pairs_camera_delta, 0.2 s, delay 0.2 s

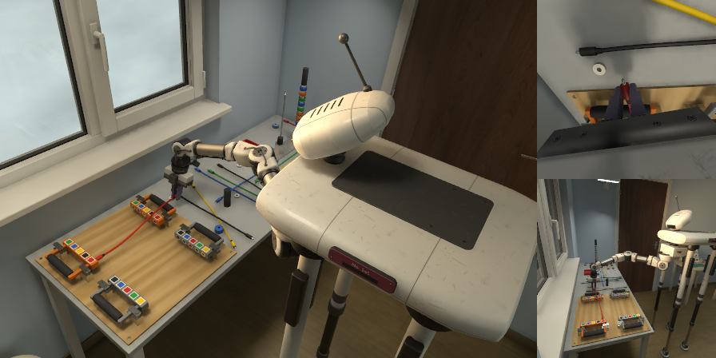R -379 70 1703, -22 86 47, 87 39 -31, 12. Base. Camera 1155, 7 -80 -60

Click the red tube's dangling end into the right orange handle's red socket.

position x=-2 y=-5 z=-12 rotation rx=+3.3 ry=+3.3 rz=+0.2 grip=-12 | base forward=+0 left=+0 turn_left=+0.0
